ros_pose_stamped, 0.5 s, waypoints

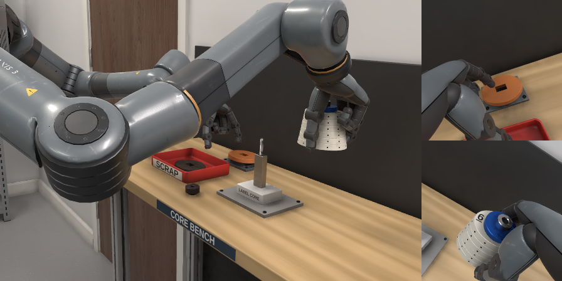R 675 -224 1027, -5 16 -99, 93 36 1, 59, tips 17 10 124, 27 87 125, 6 84 125, -14 43 56. L 605 159 928, 11 -32 -94, -88 -47 5, 55, tips 17 2 124, 28 -95 125, 6 -44 75, -13 -40 66. Base. Camera 288 -868 1210, 26 93 -25, 96 -26 2
right_pose: {position: {x: 0.6746, y: -0.2243, z: 1.0272}, orientation: {x: -0.564, y: -0.822, z: -0.052, w: 0.067}}
right_gripper: {position: 0.0595}
right_thumb: {thumb_x: 0.0169, thumb_y: 0.0096, thumb_z: 0.1238}
right_index: {index_x: 0.0272, index_y: 0.0869, index_z: 0.1249}
right_middle: {middle_x: 0.0056, middle_y: 0.0842, middle_z: 0.1248}
right_ring: {ring_x: -0.0136, ring_y: 0.0428, ring_z: 0.0560}
left_pose: {position: {x: 0.6054, y: 0.1592, z: 0.9278}, orientation: {x: 0.847, y: -0.502, z: 0.133, w: 0.111}}
left_gripper: {position: 0.0549}
left_thumb: {thumb_x: 0.0165, thumb_y: 0.0021, thumb_z: 0.1236}
left_index: {index_x: 0.0280, index_y: -0.0948, index_z: 0.1252}
left_middle: {middle_x: 0.0056, middle_y: -0.0437, middle_z: 0.0747}
left_ring: {ring_x: -0.0131, ring_y: -0.0401, ring_z: 0.0665}
base: {forward: 0.0000, left: 0.0000, turn_left: 0.000}

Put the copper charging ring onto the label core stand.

right_pose: {position: {x: 0.6736, y: -0.2241, z: 1.0290}, orientation: {x: -0.563, y: -0.822, z: -0.052, w: 0.067}}
right_gripper: {position: 0.0446}
right_thumb: {thumb_x: 0.0208, thumb_y: 0.0437, thumb_z: 0.1177}
right_index: {index_x: 0.0262, index_y: 0.0696, index_z: 0.1233}
right_middle: {middle_x: 0.0046, middle_y: 0.0682, middle_z: 0.1208}
right_ring: {ring_x: -0.0135, ring_y: 0.0428, ring_z: 0.0559}
left_pose: {position: {x: 0.6617, y: 0.1656, z: 0.9058}, orientation: {x: 0.848, y: -0.501, z: 0.136, w: 0.109}}
left_gripper: {position: 0.0550}
left_thumb: {thumb_x: 0.0166, thumb_y: 0.0018, thumb_z: 0.1236}
left_index: {index_x: 0.0284, index_y: -0.0949, index_z: 0.1252}
left_middle: {middle_x: 0.0056, middle_y: -0.0437, middle_z: 0.0746}
left_ring: {ring_x: -0.0133, ring_y: -0.0400, ring_z: 0.0666}
